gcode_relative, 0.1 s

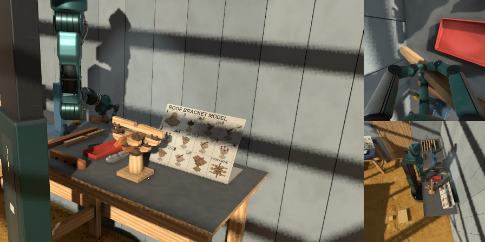R 410 250 142, 52 19 -83, -85 19 -49, 12, tips 0 -10 148, 13 7 150, -16 9 153. Base. Camera -513 -1314 696, 65 71 -29, 75 -66 7

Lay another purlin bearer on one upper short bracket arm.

G91 G1 X-7.0 Y6.4 Z-6.8 A0.7 B-2.0 C0.2 S0.3
